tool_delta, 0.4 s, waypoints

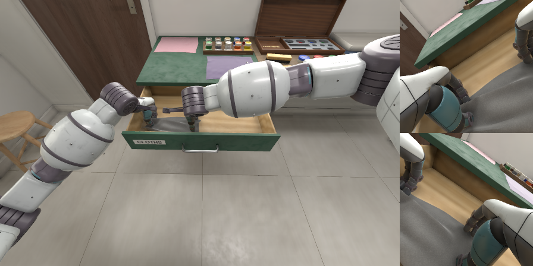R -34 529 480, 0 100 0, 2 0 100, 54, tips 21 22 153, 30 97 155, 6 96 155. L -234 530 493, 0 100 0, -2 0 -100, 22, tips 22 -41 152, 30 -81 154, 6 -87 154. Base. Camera 1223, 0 79 62, 100 0 0

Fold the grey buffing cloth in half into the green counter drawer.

R498503473501500500501t500499500i500499499m500499500 L499502473500500500510t499511501i500495501m500501501 B500500500
